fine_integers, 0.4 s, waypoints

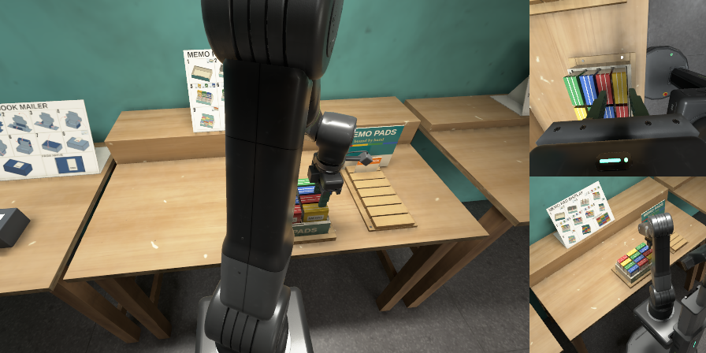R 361 -217 164, 5 0 -100, -100 0 -5, 40. Base. Head -6 44. Camera -89 -9 698, 71 -8 -70, -11 -99 0
36128,-21652,16357,-22010,21905,-537,3974,0,0,0,-1096,7709

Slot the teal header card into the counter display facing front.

47965,-31735,20381,-22135,22067,-240,3174,-11,-10,0,-1079,7708
